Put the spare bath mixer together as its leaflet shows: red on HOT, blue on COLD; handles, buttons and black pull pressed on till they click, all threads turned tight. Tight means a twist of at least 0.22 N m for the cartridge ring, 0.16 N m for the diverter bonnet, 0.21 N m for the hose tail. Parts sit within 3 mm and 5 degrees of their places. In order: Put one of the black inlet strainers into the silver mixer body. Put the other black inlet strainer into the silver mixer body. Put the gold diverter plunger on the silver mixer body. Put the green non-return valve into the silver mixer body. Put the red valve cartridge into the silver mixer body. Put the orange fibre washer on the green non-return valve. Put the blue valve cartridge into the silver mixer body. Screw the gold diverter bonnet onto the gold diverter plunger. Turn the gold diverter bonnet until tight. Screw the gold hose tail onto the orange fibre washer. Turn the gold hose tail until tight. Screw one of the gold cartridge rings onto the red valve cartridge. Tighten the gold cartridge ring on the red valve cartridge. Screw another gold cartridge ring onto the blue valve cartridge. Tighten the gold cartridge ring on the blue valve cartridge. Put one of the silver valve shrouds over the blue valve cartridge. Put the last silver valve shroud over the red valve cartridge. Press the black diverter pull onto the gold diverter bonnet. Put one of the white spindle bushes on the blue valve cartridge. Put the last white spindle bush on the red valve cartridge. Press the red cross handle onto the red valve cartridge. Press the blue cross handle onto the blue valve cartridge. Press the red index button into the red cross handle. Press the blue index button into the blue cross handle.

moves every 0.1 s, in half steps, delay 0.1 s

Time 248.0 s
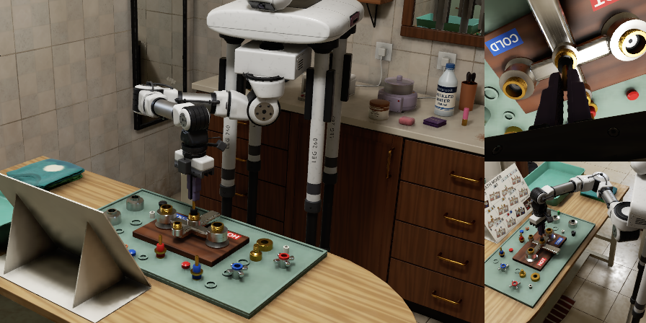C522 R471705686499600501571502429007e431658766

R500512500
R500512500
R500510500
R500510500
R500512500
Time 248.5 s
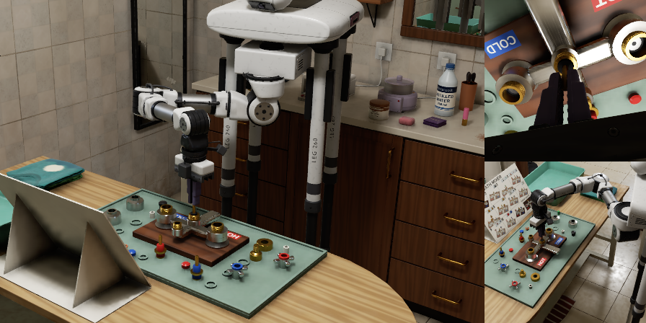C522 R471708686499600501571502429007e431659766

R500512500
R500510500498500498500
R500510500
R500508500
hold
